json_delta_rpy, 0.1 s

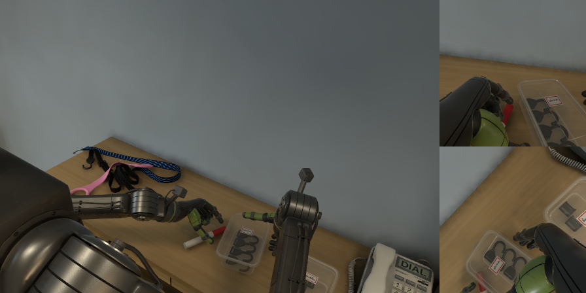R 530 -237 897, 15 81 -57, 41 -58 -71, 96, tips 15 -12 123, 21 106 124, 4 106 125, -13 107 122, -28 104 102. L 509 -113 836, 16 -72 -67, -98 -22 0, 44, tips 15 -6 124, 15 -87 126, 7 -43 74, -10 -41 66, -21 -39 59. Camera -91 -451 1535, 74 42 -53, 53 -85 6

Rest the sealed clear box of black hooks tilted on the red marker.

{"right": {"position": {"x": 0.5, "y": 0.7, "z": -4.0}}, "left": {"position": {"x": 1.6, "y": -4.3, "z": -1.4}}}
